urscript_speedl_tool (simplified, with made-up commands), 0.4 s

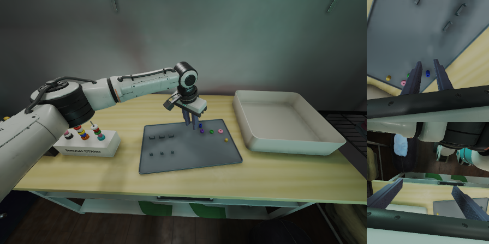R 292 146 18, 0 100 0, -99 0 11, 128. L 38 430 426, 13 98 15, -78 0 63, 30. Base. Camera 501, 0 70 72, 100 0 0

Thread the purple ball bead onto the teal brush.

right: speedl(in_tool([0.000, 0.000, 0.000, 0.00, 0.00, 0.00]), a=5)
right: rq_move(0)
left: speedl(in_tool([-0.082, -0.074, 0.063, 0.00, -0.01, -0.05]), a=5)
left: rq_move(195)
set_base([0.000, 0.000, 0.000])
